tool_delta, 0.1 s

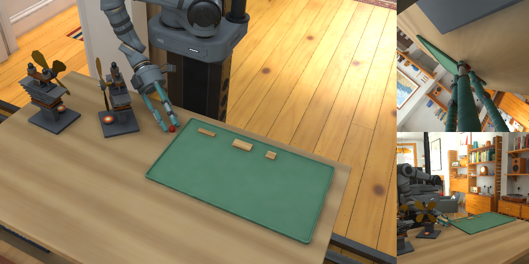R -63 874 1003, 47 52 -71, -28 86 43, 36. Base. Camera 899, 2 67 74, 100 -3 0

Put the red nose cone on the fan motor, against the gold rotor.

R500500500500500502482
